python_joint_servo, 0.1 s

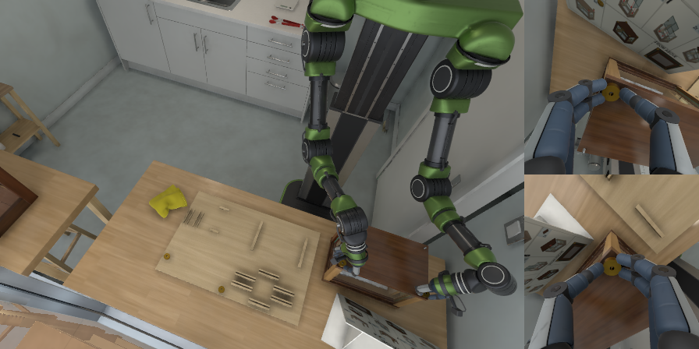R joints -29 28 82 12 -71 162, 605 97 1067, 0 0 -100, -68 -74 0, 18, tips 0 -19 144, 12 15 145, -12 16 146. L joints 25 29 81 42 -109 96, 603 389 1068, 1 1 -100, 29 -96 -1, 18, tips 0 19 144, 12 -15 146, -12 -16 146. Torso joints 787. Base. Camera 983 -137 2038, -53 -14 -83, -34 94 6
right.servo_j([-0.508, 0.481, 1.430, 0.218, -1.243, 2.827])
right.gripper.move(0.018)
right.move_thumb(0.000, -0.019, 0.144)
right.move_index(0.012, 0.015, 0.145)
right.move_middle(-0.012, 0.016, 0.146)
left.servo_j([0.437, 0.498, 1.408, 0.734, -1.907, 1.676])
left.gripper.move(0.018)
left.move_thumb(0.000, 0.019, 0.144)
left.move_index(0.012, -0.015, 0.146)
left.move_middle(-0.012, -0.016, 0.146)
torso.move(0.787)
base.move(0.000, 0.000, 0.000)

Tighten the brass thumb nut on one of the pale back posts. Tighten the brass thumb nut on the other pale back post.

right.servo_j([-0.508, 0.478, 1.433, 0.233, -1.243, 2.799])
right.gripper.move(0.021)
right.move_thumb(0.000, -0.021, 0.143)
right.move_index(0.012, 0.017, 0.145)
right.move_middle(-0.012, 0.018, 0.146)
left.servo_j([0.439, 0.498, 1.406, 0.734, -1.898, 1.701])
left.gripper.move(0.020)
left.move_thumb(0.000, 0.020, 0.143)
left.move_index(0.012, -0.017, 0.145)
left.move_middle(-0.012, -0.017, 0.146)
